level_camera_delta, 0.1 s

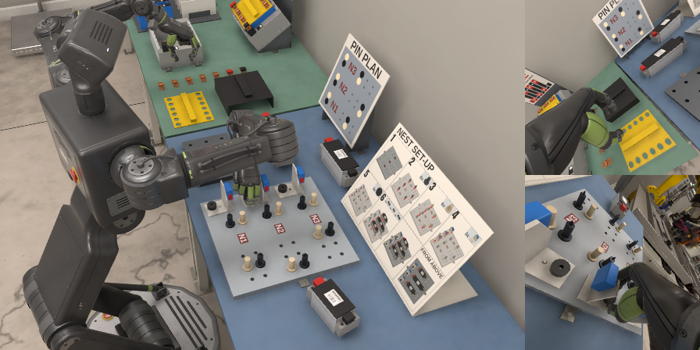R -45 1150 1128, -13 99 -3, 24 0 -97, 17, tips 8 29 123, 25 60 124, 7 62 125, -10 40 59, -21 40 53. L -263 954 1579, 1 100 -1, -97 1 -24, 34, tips 15 -23 124, 24 -72 125, 6 -71 125, -10 -40 66, -21 -39 59. Base. Camera 1174, 0 69 73, 100 0 0

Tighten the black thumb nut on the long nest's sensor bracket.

R499500500500519502485t514530488i497487495m499484492r500501499l500501499 L500500500500500500501t500500500i500500500m500500500r500500500l500500500 B500500500
